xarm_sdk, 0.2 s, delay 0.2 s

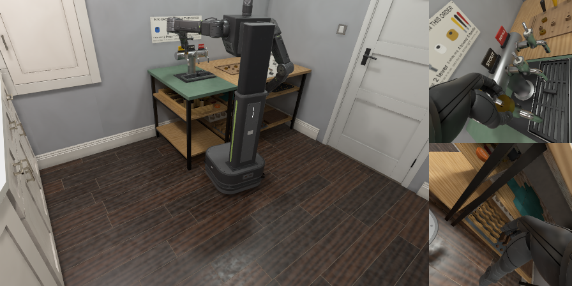R 164 -299 601, -7 -19 -98, 99 13 -10, 81, tips 13 -10 103, 18 89 104, 3 90 105, -11 90 102, -24 88 86. L 618 205 992, -2 1 -100, -87 50 2, 28, tips 14 -20 104, 20 -61 105, 4 -60 105, -8 -34 48, -18 -34 44. Base. Camera -1464 989 1515, 74 -39 -55, -44 -90 5
right.set_servo_cartesian([164.1, -298.8, 600.8, -174.3, 10.0, 98.8])
right.set_gripper_position(850)
right.move_thumb(12.6, -10.4, 103.3)
right.move_index(17.7, 89.0, 104.2)
right.move_middle(3.4, 89.7, 105.3)
right.move_ring(-10.5, 90.0, 102.2)
right.move_little(-23.6, 87.9, 85.7)
left.set_servo_cartesian([618.4, 205.4, 991.6, 178.6, -0.1, -119.8])
left.set_gripper_position(296)
left.move_thumb(14.1, -19.8, 104.3)
left.move_index(19.6, -60.9, 105.3)
left.move_middle(3.9, -60.1, 104.9)
left.move_ring(-8.1, -33.7, 48.5)
left.move_little(-18.0, -33.7, 43.6)
base.move(0.0, 0.0, 0.0)

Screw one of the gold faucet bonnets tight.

right.set_servo_cartesian([163.8, -298.9, 600.9, -174.4, 10.0, 98.7])
right.move_thumb(12.5, -10.3, 103.3)
right.move_index(17.8, 89.0, 104.3)
right.move_middle(3.3, 89.6, 105.3)
right.move_ring(-10.6, 89.9, 102.2)
right.move_little(-23.7, 87.8, 85.8)
left.set_servo_cartesian([618.7, 203.8, 992.0, 180.2, -0.5, -162.4])
left.set_gripper_position(143)
left.move_thumb(13.8, -44.7, 96.3)
left.move_index(18.1, -45.4, 101.3)
left.move_middle(4.4, -47.0, 100.6)
left.move_ring(-8.1, -35.3, 47.0)
left.move_little(-18.2, -35.5, 42.2)
base.move(-0.1, -0.1, 0.0)
